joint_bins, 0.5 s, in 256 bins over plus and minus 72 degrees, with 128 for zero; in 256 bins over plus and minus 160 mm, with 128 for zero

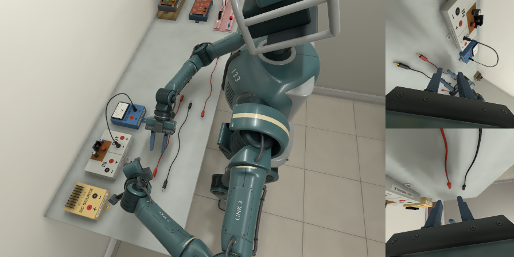R joints 52 8 -75 94 -118 51 -20, 377 194 88, 2 76 -65, -100 -4 -9, 36. L joints 105 94 -121 119 -60 42 -137, 395 297 152, 36 -64 -68, 46 -52 72, 35. Torso joints 450. Base. Camera 97 526 909, 17 -48 -86, -97 -26 -5

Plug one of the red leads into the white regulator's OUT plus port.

120 112 130 104 129 123 120 83 125 131 131 123 134 133 121 82 129 128 128 128
